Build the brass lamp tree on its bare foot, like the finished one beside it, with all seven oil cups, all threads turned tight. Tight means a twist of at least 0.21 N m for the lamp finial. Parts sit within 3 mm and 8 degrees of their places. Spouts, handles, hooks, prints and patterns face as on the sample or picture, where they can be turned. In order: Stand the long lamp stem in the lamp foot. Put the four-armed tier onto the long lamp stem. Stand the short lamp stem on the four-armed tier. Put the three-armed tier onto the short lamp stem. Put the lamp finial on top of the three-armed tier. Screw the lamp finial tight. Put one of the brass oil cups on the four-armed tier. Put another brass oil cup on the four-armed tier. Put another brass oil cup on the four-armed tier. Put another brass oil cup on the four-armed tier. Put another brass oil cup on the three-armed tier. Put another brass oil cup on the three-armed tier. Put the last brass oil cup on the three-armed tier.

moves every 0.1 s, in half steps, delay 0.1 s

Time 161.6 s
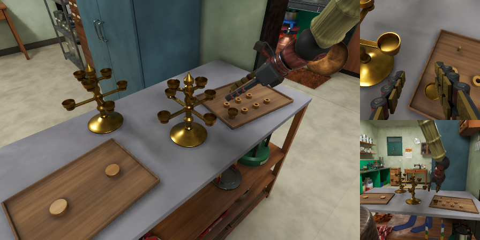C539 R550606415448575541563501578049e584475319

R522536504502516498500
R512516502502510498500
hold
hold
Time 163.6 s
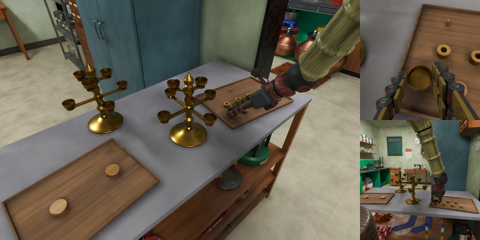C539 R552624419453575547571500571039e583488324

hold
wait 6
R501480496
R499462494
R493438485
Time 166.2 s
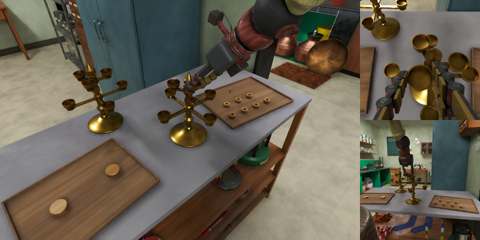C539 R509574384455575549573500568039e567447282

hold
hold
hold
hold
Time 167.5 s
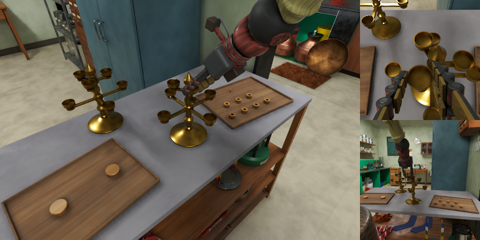C539 R509577384455575549573500568039e567450283

R502514498
R502514498
R500512500
R500506498
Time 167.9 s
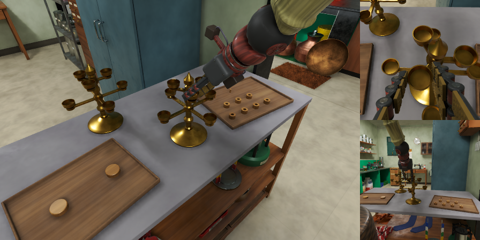C539 R509582385455575549573499568039e566454283

hold
hold
R500502498498500498510
hold
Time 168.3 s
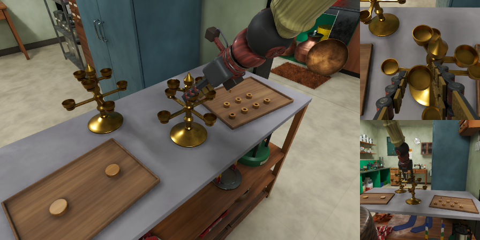C539 R509582385455574550573499568039e566454283

hold
hold
hold
hold
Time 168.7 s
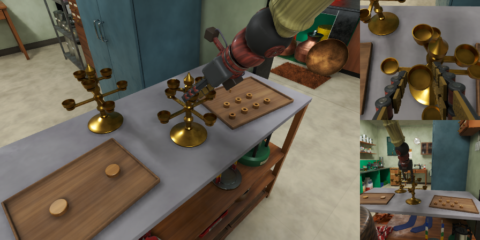C539 R509583385456575549573499568046e566454284

R503496496
hold
hold
hold
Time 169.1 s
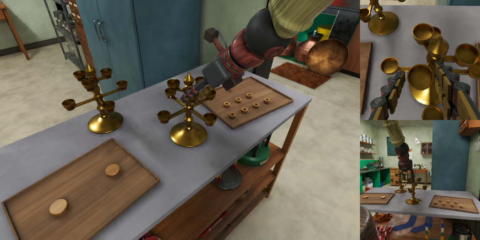C539 R509582384456575549573499568049e566454284

R505482495
R512462490
R521436483
R530418481
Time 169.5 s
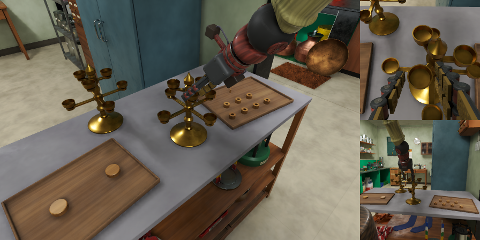C539 R510578383456575549573499568049e568448280

R540408482
R547408484
R547412486
R545416487
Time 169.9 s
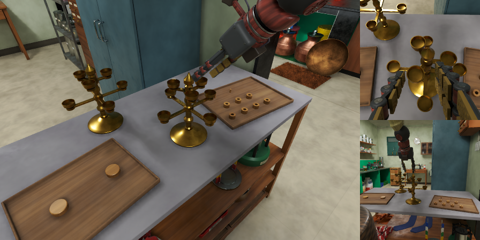C539 R519558380456575550573499568049e574435270

R536434490
R524456492
R513478496
hold
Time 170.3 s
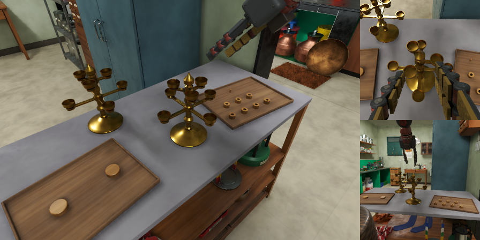C539 R525546378456575549573499568049e576430263

hold
hold
hold
hold
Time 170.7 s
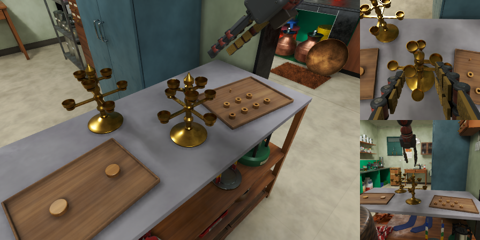C539 R525546378456575549573499568049e576430263

hold
R501496496
hold
hold
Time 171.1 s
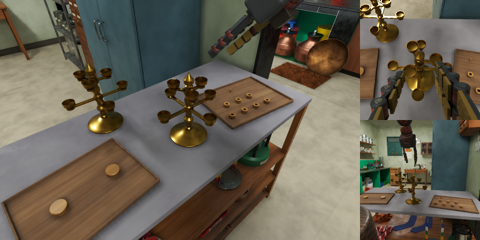C539 R525546378456575549573499568049e576430263

R502496498
hold
hold
hold
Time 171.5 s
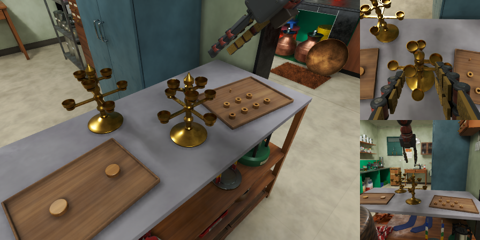C539 R526546378456575549573499568049e576430263

hold
hold
hold
hold
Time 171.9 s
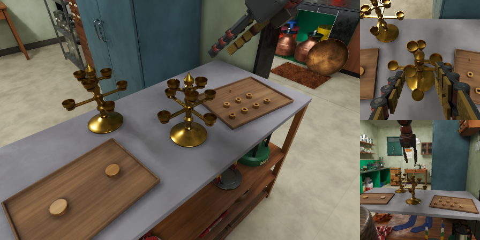C539 R526546378456575549573499568049e576430263

done
